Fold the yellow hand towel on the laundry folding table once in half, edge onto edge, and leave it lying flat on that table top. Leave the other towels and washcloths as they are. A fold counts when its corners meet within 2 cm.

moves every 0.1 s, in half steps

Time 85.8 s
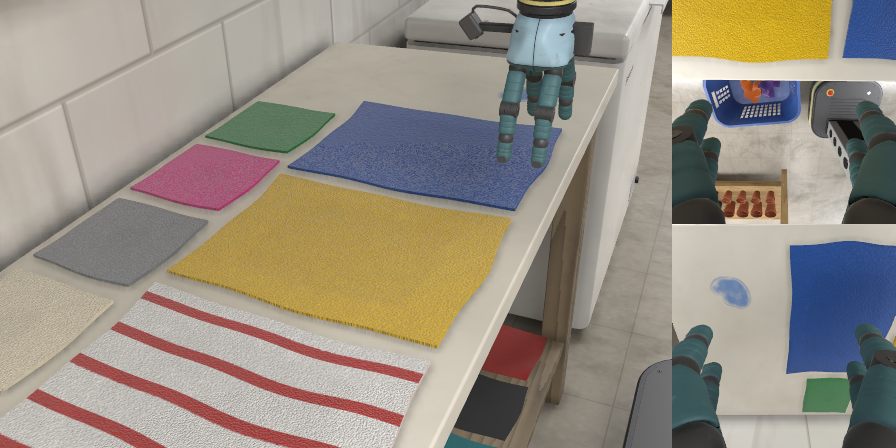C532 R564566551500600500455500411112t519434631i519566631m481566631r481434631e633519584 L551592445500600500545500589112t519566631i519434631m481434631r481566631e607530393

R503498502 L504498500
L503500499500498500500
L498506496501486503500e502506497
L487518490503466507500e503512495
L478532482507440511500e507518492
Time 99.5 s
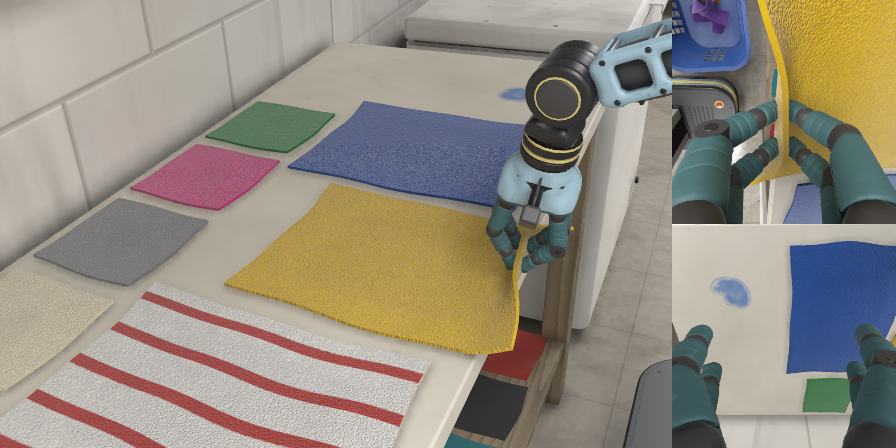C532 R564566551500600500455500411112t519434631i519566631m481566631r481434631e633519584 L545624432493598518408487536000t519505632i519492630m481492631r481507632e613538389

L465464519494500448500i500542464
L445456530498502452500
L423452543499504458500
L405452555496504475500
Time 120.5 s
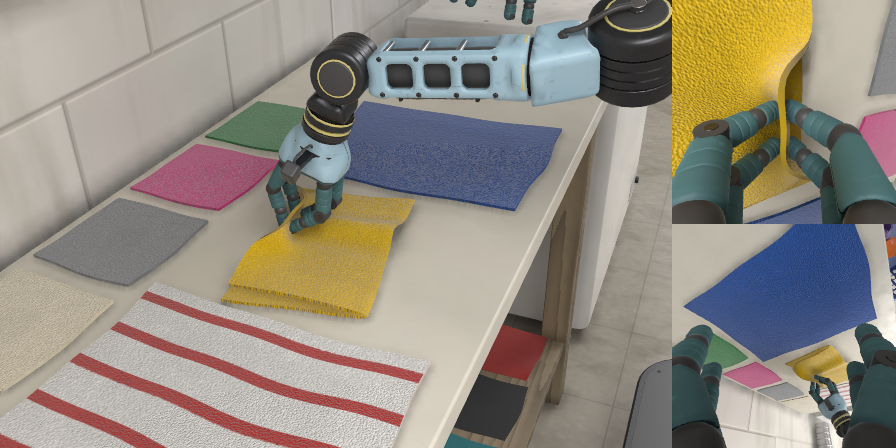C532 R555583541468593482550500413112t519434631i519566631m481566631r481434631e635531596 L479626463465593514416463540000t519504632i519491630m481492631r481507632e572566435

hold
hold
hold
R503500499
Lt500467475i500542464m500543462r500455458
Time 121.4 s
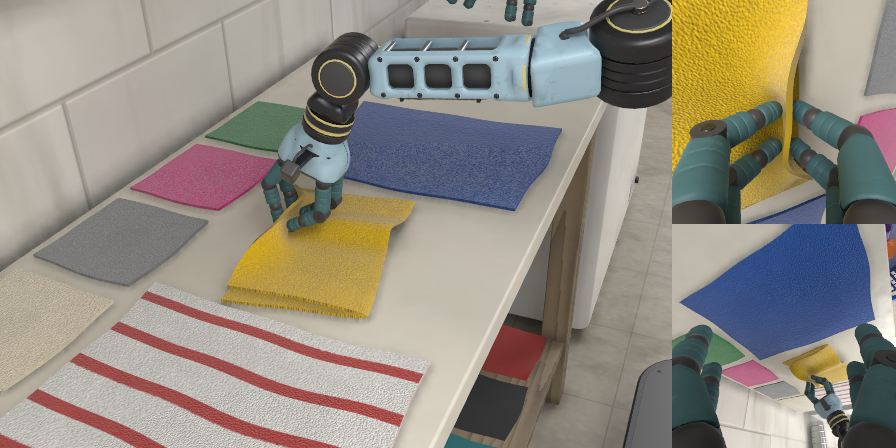C532 R555583541468593481552500414112t519434631i519566631m481566631r481434631e635531596 L478625463464592515417461540007t519512630i519489629m481489630r481511631e572566434

L498492503501500505500t500512500i500487502m500487501r500513499
L497492505503500507500t500506500i500493501m500493501r500507500
L497492505502500508500t500501500m500498500r500502500
L497492505
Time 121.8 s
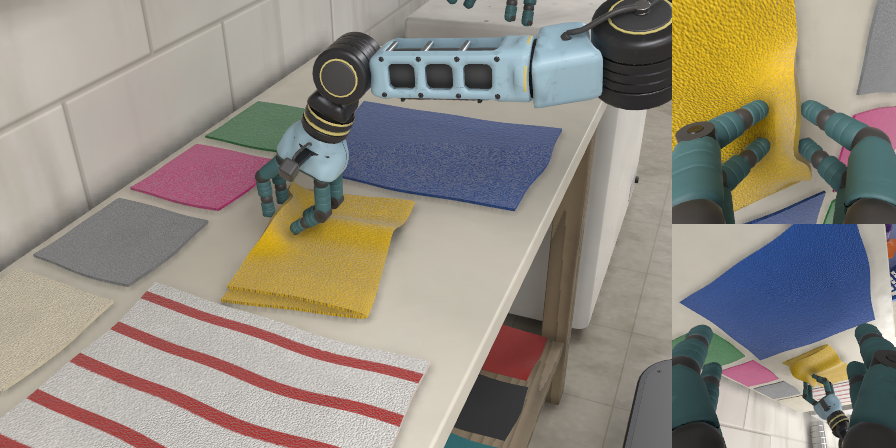C532 R555583541468593481552500414112t519434631i519566631m481566631r481434631e635531596 L477624464461591516418458539025t519521631i519480631m481480631r481520631e573566433

L499494502501500505500t500494498i500509497m500510497r500491497
Lt500487496i500521492m500522492r500479492
Lt500482492i500529486m500529486r500472486
Lt500489496i500518492m500517492r500483493
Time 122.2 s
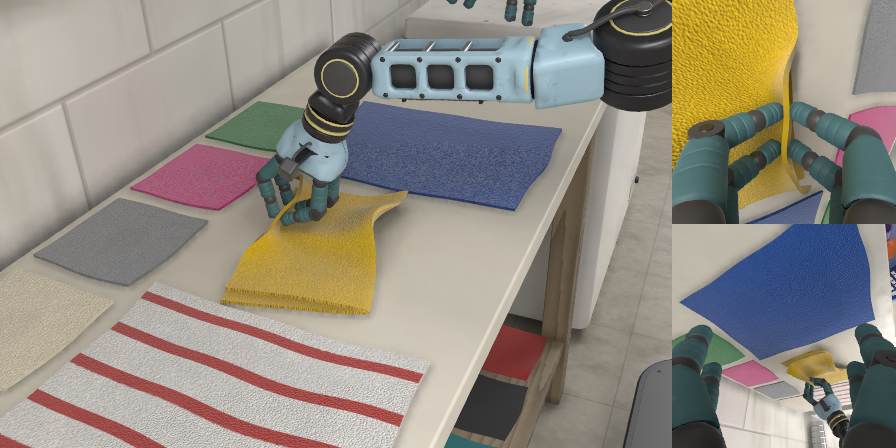C532 R555583541468593481552500414112t519434631i519566631m481566631r481434631e635531596 L477624464459590516419456539002t519511627i519493626m481491628r481510627e573567433

Lt500495499i500508498m500510496r500491497
Lt500498501i500503500m500506499r500495499
Lt500500501i500501501m500503500r500498500
Lt500500501i500499501m500502500r500499501
hold
Lm500501500r500499501
Lt500500501i500499501m500501500r500500501
Lm500501500
Li500499501
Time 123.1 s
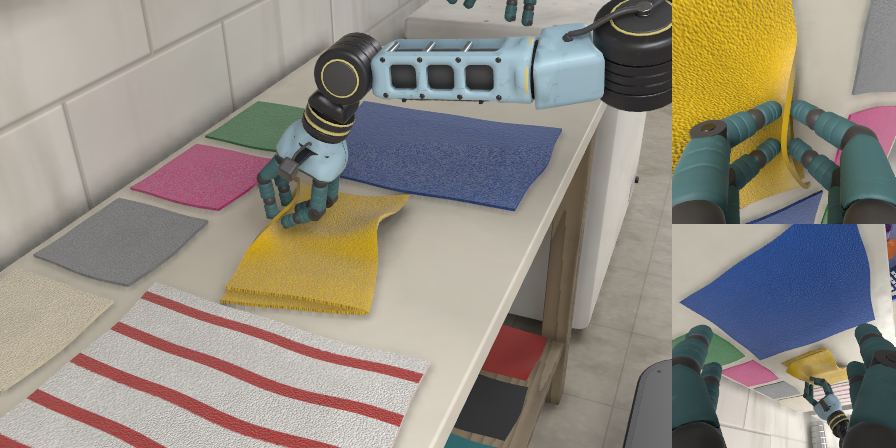C532 R555583541468593481552500414112t519434631i519566631m481566631r481434631e635531596 L477624464459590516419456539006t519512631i519490630m481490630r481511630e573567433

hold
Lm500500501r500501500
L503496502t500504500i500495501m500495501r500505501
L501496503t500511500i500487501m500488501r500512501
L500494504t500515501i500483501m500484501r500516501
L498494503m500487500
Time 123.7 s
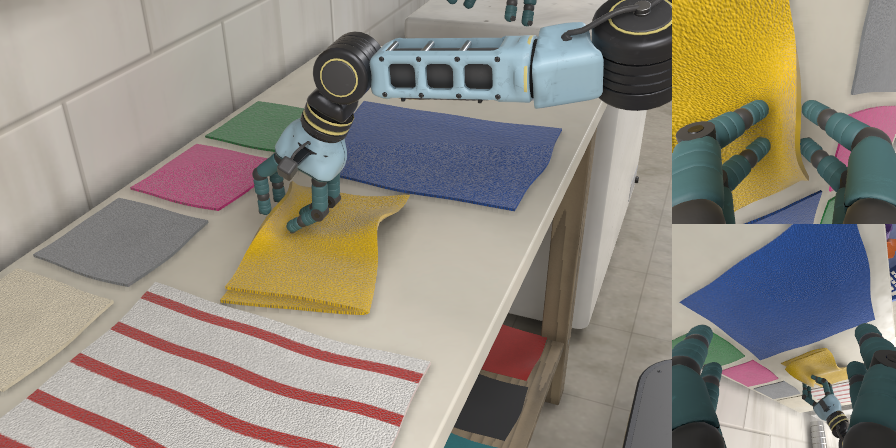C532 R555583541468593481552500414112t519434631i519566631m481566631r481434631e635531596 L476624464459590516419456539031t519524631i519477631m481478631r481523631e573567433

L497494505m500492500
L497494505
L497494505
L498494503
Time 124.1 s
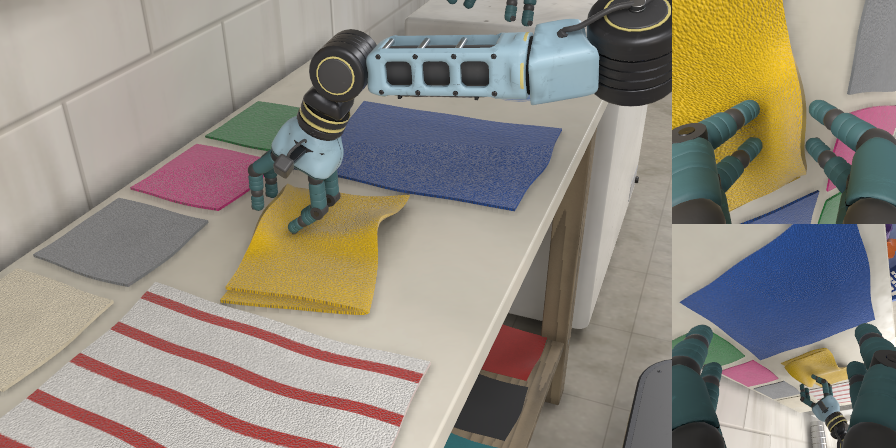C532 R555583541468593481552500414112t519434631i519566631m481566631r481434631e635531596 L475623464459590516419456539039t519528632i519472631m481473631r481528631e572566435

L498494503
hold
hold
hold
hold
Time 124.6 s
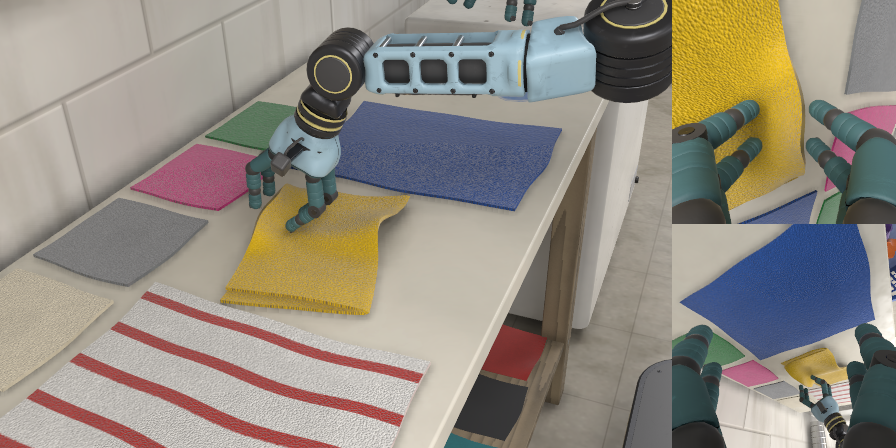C532 R555583541468593481552500414112t519434631i519566631m481566631r481434631e635531596 L475623465459590516419456539039t519528632i519472631m481472631r481528631e572566436

L507488500499494497500
L511480497500486496500
L524468491500478488500
L539462486497474482500
